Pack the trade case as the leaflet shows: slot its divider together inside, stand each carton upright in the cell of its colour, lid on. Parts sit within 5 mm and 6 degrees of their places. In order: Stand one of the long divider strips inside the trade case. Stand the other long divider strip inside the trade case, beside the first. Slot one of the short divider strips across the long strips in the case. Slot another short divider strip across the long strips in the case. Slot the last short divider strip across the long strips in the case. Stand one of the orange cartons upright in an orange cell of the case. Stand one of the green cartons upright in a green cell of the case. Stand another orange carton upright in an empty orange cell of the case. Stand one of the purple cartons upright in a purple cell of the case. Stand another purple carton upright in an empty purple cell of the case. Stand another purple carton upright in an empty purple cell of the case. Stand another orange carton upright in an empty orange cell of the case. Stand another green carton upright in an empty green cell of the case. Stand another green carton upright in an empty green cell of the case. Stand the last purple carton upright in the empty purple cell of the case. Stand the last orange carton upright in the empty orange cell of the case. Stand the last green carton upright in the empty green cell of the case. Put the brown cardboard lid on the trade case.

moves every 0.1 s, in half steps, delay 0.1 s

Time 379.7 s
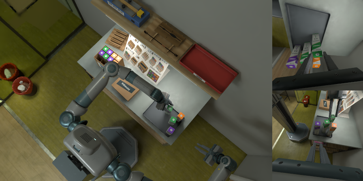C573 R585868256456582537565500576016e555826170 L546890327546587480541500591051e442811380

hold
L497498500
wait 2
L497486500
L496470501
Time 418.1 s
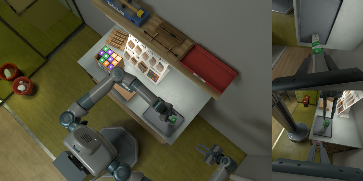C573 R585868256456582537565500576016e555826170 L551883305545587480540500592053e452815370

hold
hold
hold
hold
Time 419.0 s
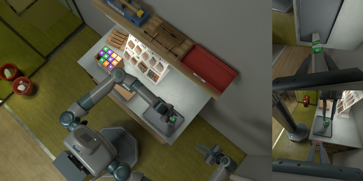C573 R585868256456582537565500576016e556826170 L552884305546587480540500592053e453816369

hold
L496510498
L496522498
L496530498
L497530500
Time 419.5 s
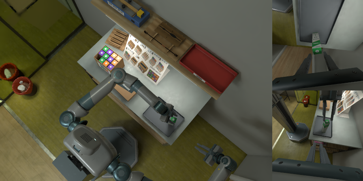C573 R585868256456582537565500576016e556826170 L552886305546587480540500592053e453817369

hold
L496508501
hold
L496498501500500500484
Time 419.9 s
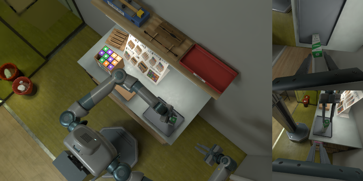C573 R585868256456582537565500576016e555826170 L552890305546587480540500592053e454820369

L497498500
hold
hold
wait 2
L497484500
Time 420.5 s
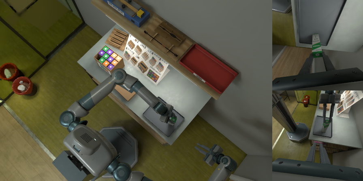C573 R585868256456582537565500576016e555826170 L552890305546587480540500592040e454820369

L496470501
L491450505e496466501
L481436512500498500500e486460511
L463426531500492500500e468452527
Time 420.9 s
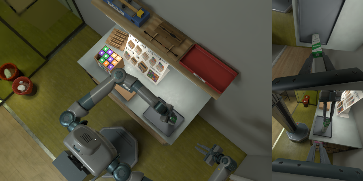C573 R585868256456582537565500576016e555826170 L552886305546587480540500592040e453817370

L441424551500486500500e451448541
L423428570500482500500
L413432577500480500500
L409440581500478500500
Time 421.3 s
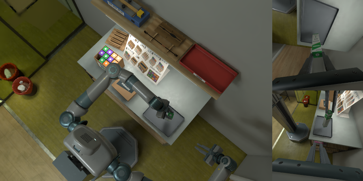C573 R585868256456582537565500576016e556826170 L543873313547587484533500594040e444807377

L405448584500478500500e409460558
L402456586500478500500e402464556
L401462587500478500500e396468553
L399470589500478500500
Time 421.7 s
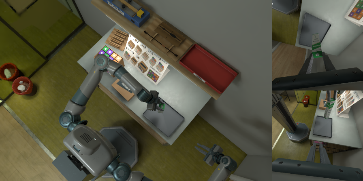C573 R585868257456582537565500576016e555825170 L527863328550586490520500598040e427799388

L399474591500476500500
L397478593500476503500
L397480593500476503500
L398480590500478503500e385496531
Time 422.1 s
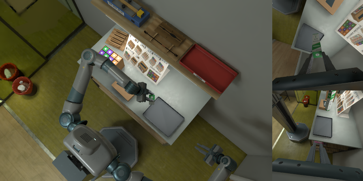C573 R585868257456582537565500576016e556826170 L509858344551586498505500600040e406797397

L398482590500478500500e382496524
L398480590500476500500e382500518
L398478590501476502500e380504515
L399474591501476502500e382506508
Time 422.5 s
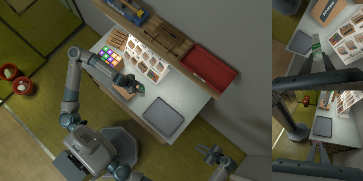C573 R585868256456582537565500576016e556826170 L491855361550586505491500600040e384796402

L400470590501478502500e384506501
L399468589500478500500e384508494
L401464587500478500500e389512490
L399460586500478500500e392512485
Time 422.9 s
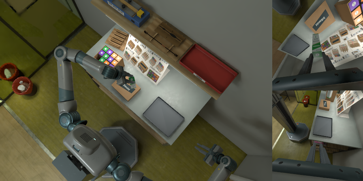C573 R585868256456582537565500576016e556826170 L473850377549586512477500597040e362797403

L401458587500478500500e401512480
L401462587500476500500
L399466589501476502500
L399472589501476502500
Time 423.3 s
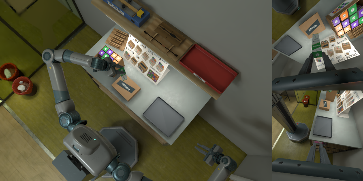C573 R585868256456582537565500576016e556826170 L455843393547586518463500593040e342800399

L398476590501476502500
L398484590500474500500e424530473
L396490591500474500500e430528471
L395496589500474500500e435532472
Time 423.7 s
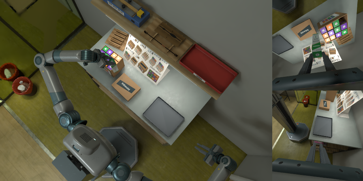C573 R585868257456582537565500576016e556826170 L437839410543586525449500586040e326805395

L395502589501474502500e441532473
L396508591501474502500
L398512590501474502500
L401516584500474500500
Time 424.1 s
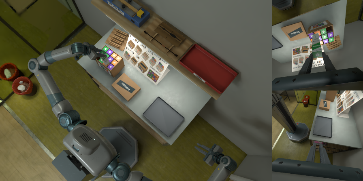C573 R585868257456582537565500576016e556825170 L418839426539587532436500577040e314811389

L410518577500476500500
L429520558501482502500
L452518540503488500500
L476512518
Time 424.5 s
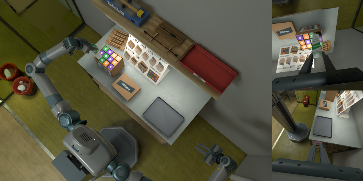C573 R584868257456582537565500576016e556826170 L402843441534587537426500567040e307817385

L489504506
hold
hold
hold
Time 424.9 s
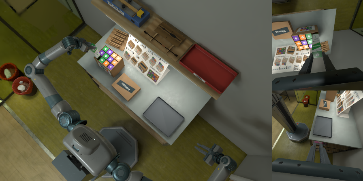C573 R585868257456582537565500576016e556826170 L399844443533586538424500565040e306818384

hold
L500496497
L502496496
hold
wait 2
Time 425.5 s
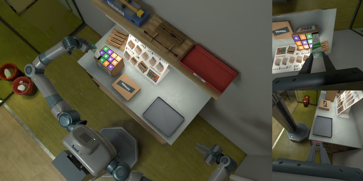C573 R585868257456582537565500576016e556826170 L400844443533586538424500565040e306818384

L500510497497498500500
L500524497
L499542498
L496552498
L492556499500500503500
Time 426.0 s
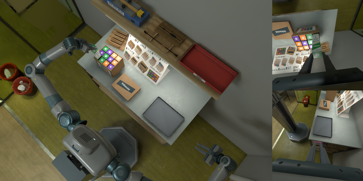C573 R585868257456582537565500576016e556826170 L400848443532587538424500565040e306819384

L490554497
L493546498
L496536498
L499520498
